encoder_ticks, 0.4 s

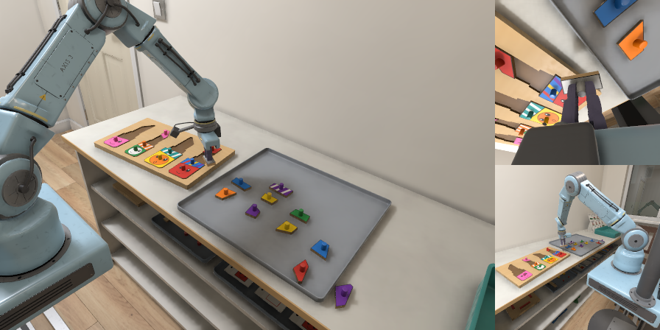R joints -24 49 -30 101 19 44 -6, 587 19 88, 0 -7 -100, -46 -89 6, 11. Torso joints 518. Base. Camera -6 -645 637, 64 54 -55, 66 -75 4
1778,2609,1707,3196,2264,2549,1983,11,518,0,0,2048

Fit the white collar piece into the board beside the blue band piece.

1747,2640,1782,3109,2153,2570,1791,0,518,0,0,2048
